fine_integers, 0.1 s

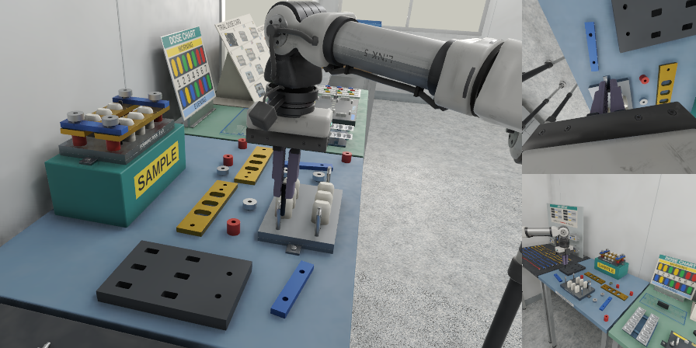R 641 131 140, 0 1 -100, 100 -8 0, 7. Base. Camera 596 683 429, 13 -89 -44, -99 -16 4
64089,13123,13994,-23075,-21220,-194,658,0,0,0

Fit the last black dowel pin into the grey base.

61216,8669,14370,-23083,-21232,-88,0,-24,-15,0
